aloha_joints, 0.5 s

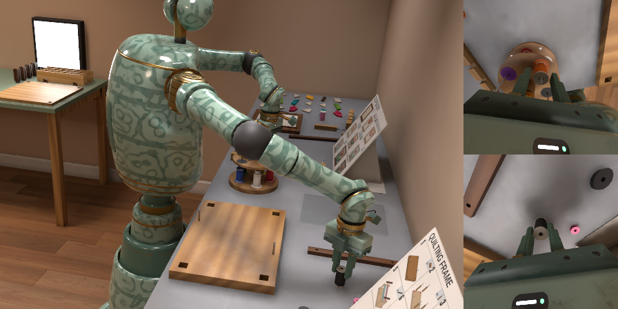R joints 89 74 -111 69 119 -74 -18, 426 -591 45, -1 0 -100, 53 -85 -1, 27. L joints 95 8 -99 104 116 -98 76, 372 -31 144, -1 0 -100, -77 -64 0, 40. Torso joints 332. Base. Camera -117 -1552 778, 22 90 -38, 98 -21 6
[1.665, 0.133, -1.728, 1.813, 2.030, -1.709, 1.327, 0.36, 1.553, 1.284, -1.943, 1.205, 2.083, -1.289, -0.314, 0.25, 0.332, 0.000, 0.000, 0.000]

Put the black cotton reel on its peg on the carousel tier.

[1.725, 0.149, -1.706, 1.838, 2.101, -1.728, 1.336, 0.37, 1.610, 1.322, -1.920, 1.253, 2.081, -1.377, -0.264, 0.20, 0.332, 0.000, 0.000, 0.000]
